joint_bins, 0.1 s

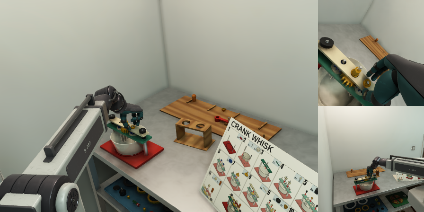R joints -48 91 32 -20 -57 33, 498 436 1007, 3 1 -100, 93 35 4, 29, tips 15 25 122, 24 70 123, 6 68 122, -9 30 74, -18 32 65. Torso joints 696. Base. Camera 50 -651 1701, 42 78 -47, 84 -52 -11

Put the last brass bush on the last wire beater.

128 131 128 129 125 127 76 128 128 128 128 128 128 128 128 128 128 128 129 128 128 128 128 128 128 128
